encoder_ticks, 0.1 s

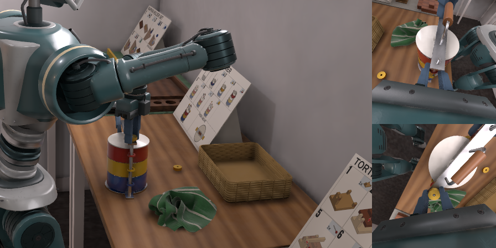R joints 111 28 -111 135 -84 69 164, 276 -80 1040, 0 0 -100, 88 47 0, 27. L joints 62 51 -80 111 115 -59 -69, 340 65 992, -30 -70 -64, -92 40 0, 21. Torso joints 482. Base. Camera -531 -1379 1668, 57 74 -35, 81 -58 8
3313,2368,780,3584,1089,2836,3913,27,2750,2630,1135,3314,3357,1372,1261,21,482,0,0,2048

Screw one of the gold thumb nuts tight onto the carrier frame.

3313,2370,779,3582,1089,2835,3925,14,2750,2630,1135,3314,3357,1372,1260,12,482,0,0,2048
